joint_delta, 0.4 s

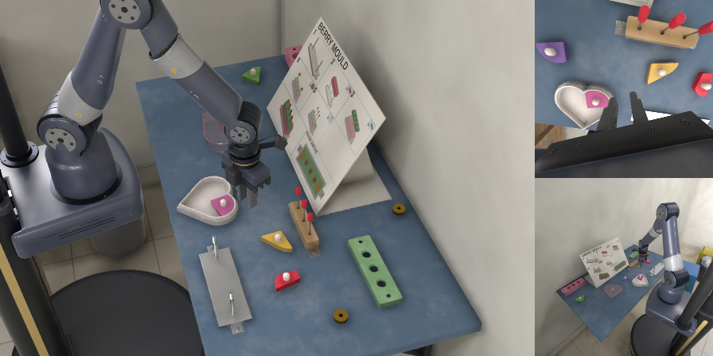R joints 34 35 106 0 40 129, 370 -207 889, -1 1 -100, 29 -96 -1, 24. Torso joints 523. Base. Camera -51 -1261 2063, 29 65 -70, 90 -43 -3

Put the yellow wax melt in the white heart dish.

R556588351500558626500 B500500500
